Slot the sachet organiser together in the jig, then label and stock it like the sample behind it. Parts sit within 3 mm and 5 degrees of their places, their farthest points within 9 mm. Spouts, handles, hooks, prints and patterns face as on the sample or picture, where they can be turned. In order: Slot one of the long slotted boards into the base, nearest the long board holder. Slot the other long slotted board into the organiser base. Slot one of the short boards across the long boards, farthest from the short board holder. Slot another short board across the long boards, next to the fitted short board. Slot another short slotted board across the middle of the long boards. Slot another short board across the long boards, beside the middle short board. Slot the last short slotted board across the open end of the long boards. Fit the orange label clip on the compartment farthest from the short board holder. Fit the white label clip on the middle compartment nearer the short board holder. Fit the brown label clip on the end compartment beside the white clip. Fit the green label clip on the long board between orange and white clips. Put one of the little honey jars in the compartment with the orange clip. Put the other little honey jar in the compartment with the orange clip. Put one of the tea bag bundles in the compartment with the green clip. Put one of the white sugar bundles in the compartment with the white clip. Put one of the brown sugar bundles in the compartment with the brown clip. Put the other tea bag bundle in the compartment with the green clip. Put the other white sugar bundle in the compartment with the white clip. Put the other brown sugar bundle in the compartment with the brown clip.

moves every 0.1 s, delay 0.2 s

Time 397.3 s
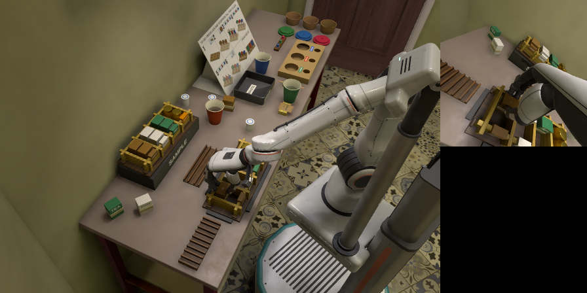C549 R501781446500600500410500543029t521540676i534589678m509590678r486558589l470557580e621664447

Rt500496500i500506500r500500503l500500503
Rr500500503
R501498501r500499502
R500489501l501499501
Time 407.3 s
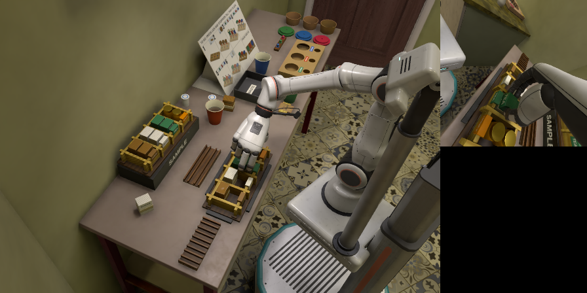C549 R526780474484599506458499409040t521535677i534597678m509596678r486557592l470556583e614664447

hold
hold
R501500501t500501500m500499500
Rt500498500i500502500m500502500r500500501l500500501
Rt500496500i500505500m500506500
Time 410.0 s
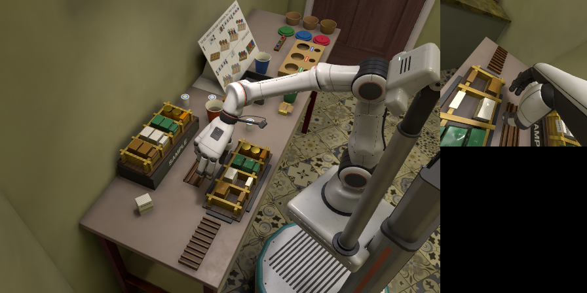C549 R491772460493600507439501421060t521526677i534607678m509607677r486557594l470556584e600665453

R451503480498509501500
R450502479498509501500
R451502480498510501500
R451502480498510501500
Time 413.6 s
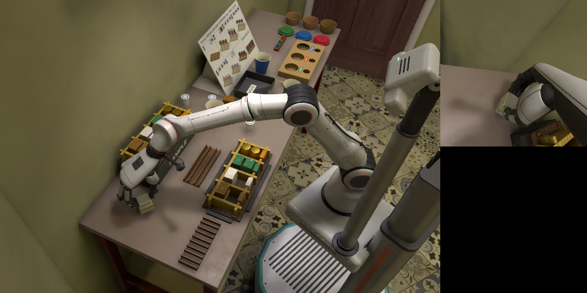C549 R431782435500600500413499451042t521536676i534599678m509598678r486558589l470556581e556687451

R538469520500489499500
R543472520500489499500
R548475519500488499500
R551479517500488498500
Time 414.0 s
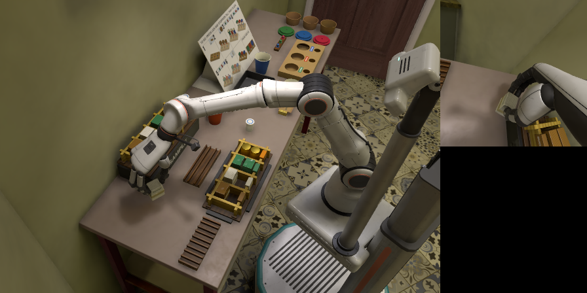C549 R444769442498600500420499440041t521536676i534599678m509598678r486558589l469556580e566679453

R553485515500489498500
R554489512500489498500
R555493510500489498500
R556496509500490498500
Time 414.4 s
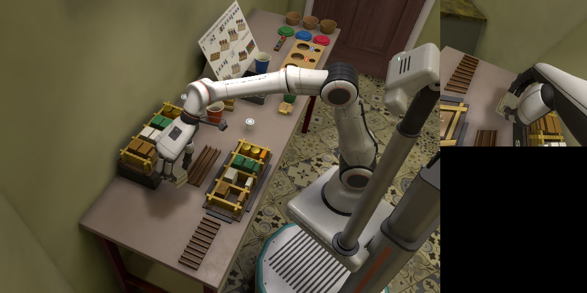C549 R465761449497600500431498428041t521536676i534599678m509598678r486558589l469556580e581671455

R557499508500490497500
R558500508500490497500
R556500507500490497500
R556499507500490498500
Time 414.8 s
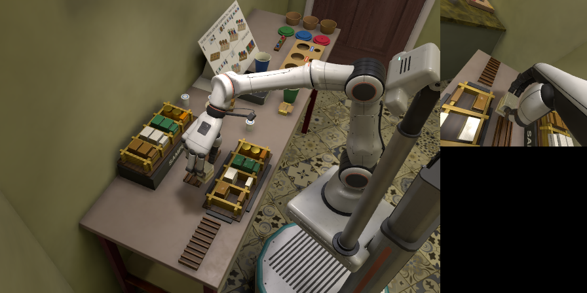C549 R489760453497600500442499418041t521536676i534599678m509598678r486558589l469556580e597666453

R553499507500491498500
R547501506499492497500
R533506504500494497500
R517510503500497497500
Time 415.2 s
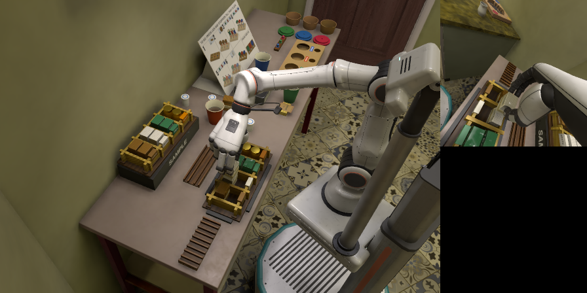C549 R511760456497600500454499411041t521536676i534599678m509598678r486558589l469556580e612664448

R507508501
hold
hold
hold
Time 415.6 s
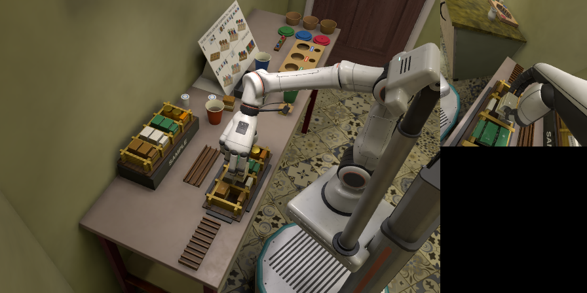C549 R518763457499600500457499410041t521536676i534599678m509598678r486558589l469556580e615664447

R501508501500499500500
R502518501
R502525501
R501526500
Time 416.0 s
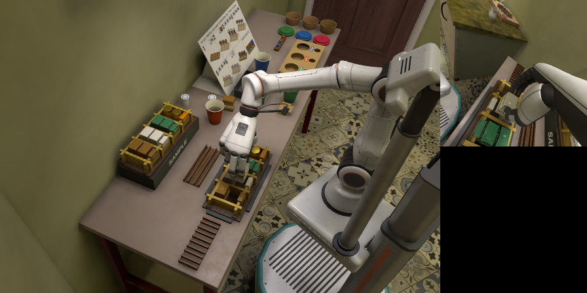C549 R518767457500600500458500409041t521536676i534599678m509598678r486558589l469556580e613664448

R501525500
R501523500
R501516500
R501509500
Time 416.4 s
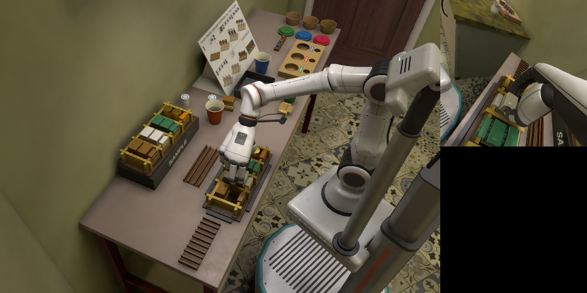C549 R518777457500600500458500409041t521536676i534599678m509598678r486558589l469556580e609664450

R501504500
hold
hold
hold
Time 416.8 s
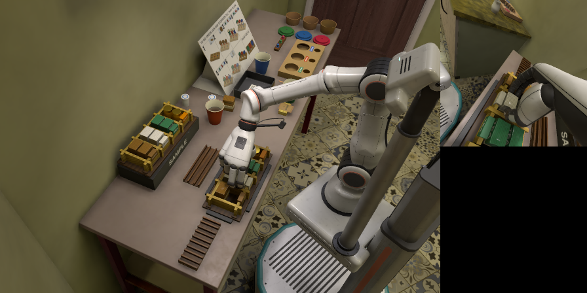C549 R518781457500600500458500409041t521536676i534599678m509598678r486558589l469556580e607664451

R501499501t500501500l501500500
Rt500498500i500501500m500502500r500500502l501500502
Rt500495500i500504500m500504500r500500503
Rt500494500m500504500l500500502
Rr500500503l500500503
hold
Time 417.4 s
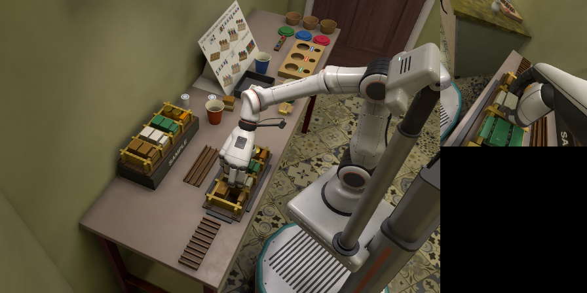C549 R518781457500600500458500409047t521533676i534601678m509601678r486558591l470556582e607664451

R502500501r500499502
Rl501499501
R501499501
hold
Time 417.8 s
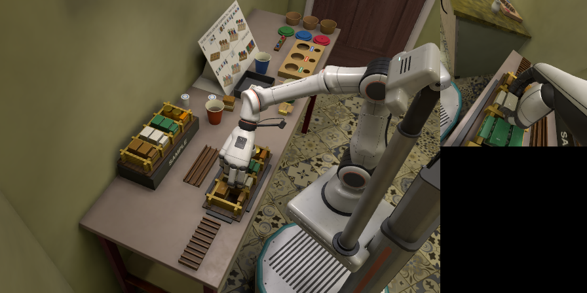C549 R518781458500600500458500409052t521530676i534603678m509603678r486558593l469556584e607664451

R501494501
R501486502500501501500
R500481511500504501500
R499483526500509500500
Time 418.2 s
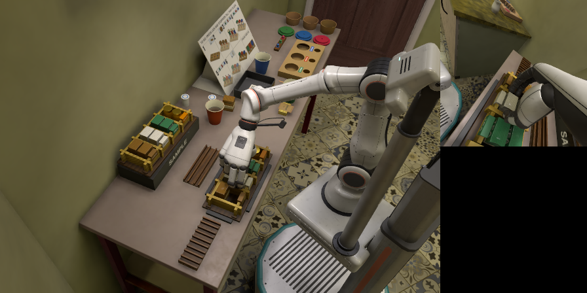C549 R518780458500600500458500409052t521530676i534603678m509603678r486557594l470555585e607664451

R498488540500514499500t500496500i500504500m500504500
R497493548500517499500
R497496550500518500500
R496497551501518500500
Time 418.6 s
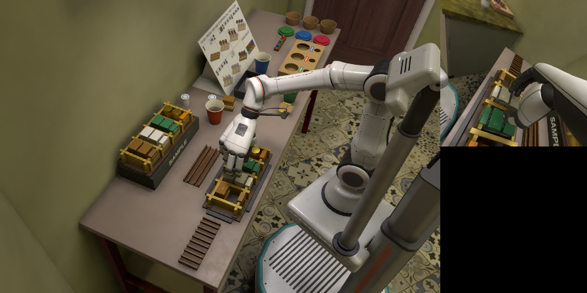C549 R518773470499600499444499417056t521528676i534605678m509605678r486557594l470555585e609664451

R497497550501517500500
R497496550501518500500
R497497551501518500500
R496497551502518500500
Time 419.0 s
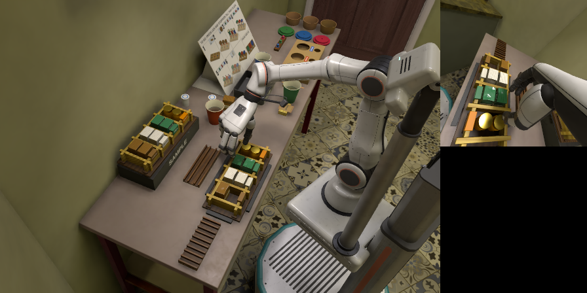C549 R516772492499600499424498435059t521526676i534607678m509607678r486557594l470555585e606665456

R496497550502518500500
R496496550501518500500
R497496550501517500500
R496496551502518500500
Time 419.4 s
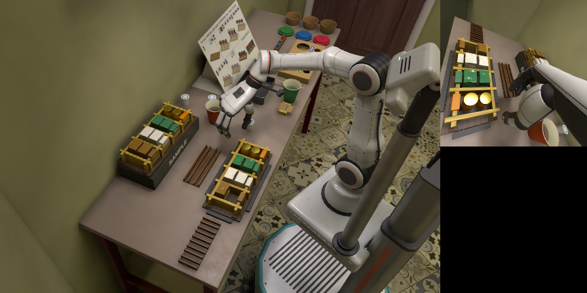C549 R514770512499600499411499455059t521526676i534607678m509607678r486557594l470555585e603666461

R496496550502518500500
R496496550502518500500
R497497550502518500500
R496497551502518501500
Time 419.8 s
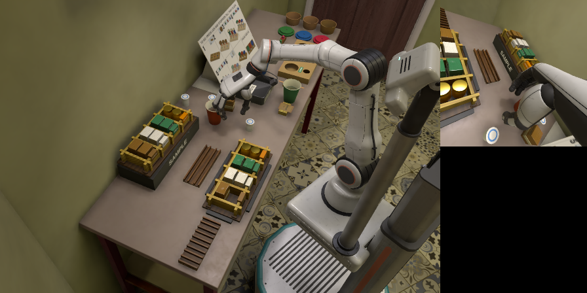C549 R512769534500600498402500480059t521526676i534607678m509607678r486557594l470555585e600668468

R496496550502518501500
R496496550502518500500
R497503545501517500500
R497514535501513501500
